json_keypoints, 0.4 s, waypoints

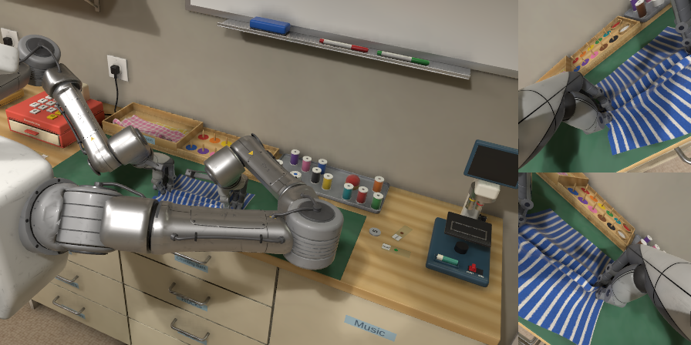R 552 -278 24, 0 0 -100, 99 13 0, 0, tips 17 41 135, 27 55 136, 6 58 136, -11 51 132. L 532 -77 23, 0 0 -100, -100 0 0, 0, tips 19 -49 132, 28 -61 135, 6 -58 135, -11 -54 131. Base. Camera -387 -719 851, 77 30 -56, 40 -91 7
{"right": {"points": [552.4, -278.3, 143.6, 542.3, -279.7, 23.6, 562.1, -277.1, 23.6], "thumb": [17.0, 41.5, 134.8], "index": [26.6, 55.1, 135.9], "middle": [6.4, 57.6, 136.0], "ring": [-11.4, 50.9, 131.5]}, "left": {"points": [532.0, -77.2, 143.0, 522.0, -76.6, 23.0, 542.0, -76.6, 23.0], "thumb": [18.6, -49.4, 131.7], "index": [28.3, -61.3, 135.4], "middle": [5.7, -57.6, 135.0], "ring": [-11.4, -54.3, 131.2]}, "base": [0.0, 0.0, 0.000]}

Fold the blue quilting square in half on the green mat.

{"right": {"points": [547.0, -276.7, 175.1, 537.1, -278.1, 55.1, 556.9, -275.6, 55.1], "thumb": [21.8, 79.0, 116.0], "index": [19.4, 34.1, 125.7], "middle": [5.6, 45.4, 129.5], "ring": [-11.4, 51.6, 131.5]}, "left": {"points": [534.6, -78.4, 175.2, 524.5, -77.8, 55.2, 544.5, -78.1, 55.2], "thumb": [21.6, -75.9, 117.7], "index": [22.1, -42.3, 127.0], "middle": [5.9, -48.8, 130.2], "ring": [-11.4, -54.2, 131.2]}, "base": [0.0, 0.5, 0.000]}
